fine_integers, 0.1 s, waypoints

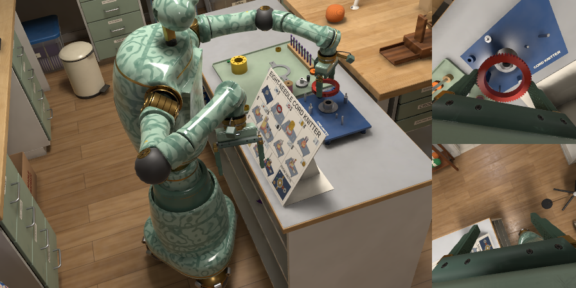R 345 -399 283, 10 -41 -91, -96 -26 1, 110. L 607 175 140, -1 -1 -100, -43 -90 1, 103. Base. Camera 512 -1316 1241, -18 71 -68, 98 13 -12
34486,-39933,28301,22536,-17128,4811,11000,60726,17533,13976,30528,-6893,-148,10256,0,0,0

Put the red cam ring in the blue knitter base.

34496,-39866,28368,22542,-17135,4804,11000,61851,16726,11730,30508,-7149,156,9478,15,-4,1
